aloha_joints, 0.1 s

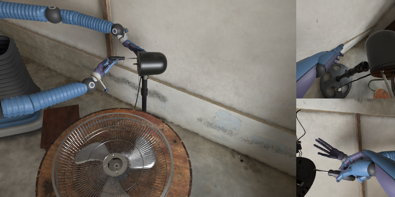R joints 94 68 -92 96 -131 -31 88, 914 -413 830, 84 16 51, 3 94 -33, 16, tips 15 25 144, 24 53 142, 7 60 143, -9 35 58. L joints 106 -14 -91 25 107 -42 72, 1046 -357 763, -11 -87 -49, -88 -15 45, 5, tips 62 -120 84, 26 -137 132, -5 -143 138, -21 -132 135. Torso joints 125. Camera 765 -1476 1616, 23 65 -73, 96 -29 5
[1.842, -0.237, -1.582, 0.429, 1.863, -0.726, 1.249, 0.04, 0.062, -0.120, 0.084, 0.026, -0.137, 0.132, -0.005, -0.143, 0.138, -0.021, -0.132, 0.135, 1.648, 1.193, -1.601, 1.668, -2.283, -0.533, 1.532, 0.14, 0.015, 0.025, 0.144, 0.024, 0.053, 0.142, 0.007, 0.060, 0.143, -0.009, 0.035, 0.058, 0.125]

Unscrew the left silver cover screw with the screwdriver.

[1.841, -0.236, -1.583, 0.430, 1.862, -0.726, 1.250, 0.04, 0.062, -0.121, 0.084, 0.026, -0.137, 0.132, -0.005, -0.143, 0.138, -0.021, -0.133, 0.135, 1.775, 1.207, -1.714, 1.670, -2.490, -0.451, 1.656, 0.01, 0.017, 0.051, 0.142, 0.022, 0.044, 0.139, 0.006, 0.044, 0.134, -0.009, 0.035, 0.059, 0.125]
